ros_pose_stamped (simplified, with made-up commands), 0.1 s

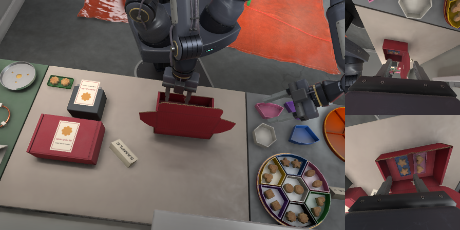R 401 -183 110, 18 -10 -98, 50 86 0, 59. L 566 63 192, -22 -67 -71, 95 -31 0, 60. Base. Camera 745 -377 811, -38 20 -90, 34 94 7
right_pose: {position: {x: 0.4008, y: -0.1826, z: 0.1102}, orientation: {x: 0.260, y: 0.960, z: -0.027, w: 0.101}}
right_gripper: {position: 0.0588}
left_pose: {position: {x: 0.5661, y: 0.0635, z: 0.1921}, orientation: {x: 0.747, y: 0.544, z: -0.309, w: 0.224}}
left_gripper: {position: 0.0603}
base: {forward: 0.0000, left: 0.0000, turn_left: 0.000}

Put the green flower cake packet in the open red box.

right_pose: {position: {x: 0.4011, y: -0.1815, z: 0.1103}, orientation: {x: 0.260, y: 0.960, z: -0.028, w: 0.101}}
left_pose: {position: {x: 0.5664, y: 0.0646, z: 0.1917}, orientation: {x: 0.747, y: 0.544, z: -0.310, w: 0.225}}
base: {forward: 0.0021, left: 0.0435, turn_left: -0.092}
